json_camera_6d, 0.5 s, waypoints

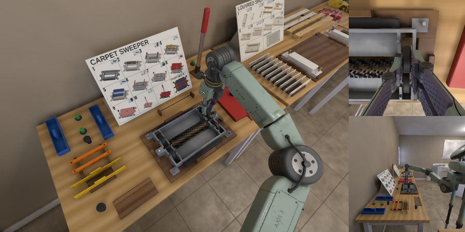R 138 -37 767, -2 58 82, 82 -46 35, 13. Base. Camera 694, 2 -57 -82
{"arm": {"position": [0.138, -0.037, 0.767], "rotation": [-0.579, -0.674, 0.459, 0.815, -0.461, 0.350], "gripper": 0.013}, "base": [0.000, 0.000, 0.000]}

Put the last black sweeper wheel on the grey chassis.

{"arm": {"position": [0.137, -0.034, 0.771], "rotation": [-0.579, -0.676, 0.456, 0.815, -0.462, 0.349], "gripper": 0.009}, "base": [0.000, 0.000, 0.000]}
